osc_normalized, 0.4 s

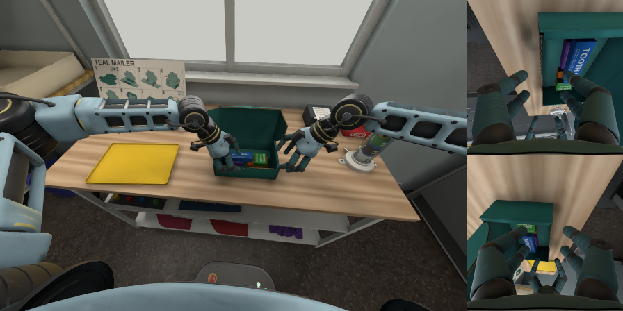R 459 -125 122, 8 42 -90, -99 -3 -11, 52, tips 18 -34 131, 19 34 131, -19 34 131, -19 -34 131. L 450 41 99, 9 -42 -90, 100 3 9, 51, tips 19 34 131, 19 -34 131, -19 -34 131, -19 33 131. Base. Head 6 50. Camera 130 7 521, 63 6 -77, 10 -100 0

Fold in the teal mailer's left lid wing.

[-0.026, 0.226, -0.041, -0.004, 0.013, 0.000, 0.07, 0.000, 0.000, 0.000, 0.000, 0.000, 0.000, 0.000, 0.000, 0.000, 0.000, 0.000, 0.000, 0.119, 0.487, 0.124, -0.006, 0.019, 0.003, 0.06, 0.000, 0.000, 0.000, 0.000, 0.000, 0.000, 0.000, 0.000, 0.000, 0.000, 0.000, 0.000, 0.000, 0.000, 0.000, 0.000, 0.000]
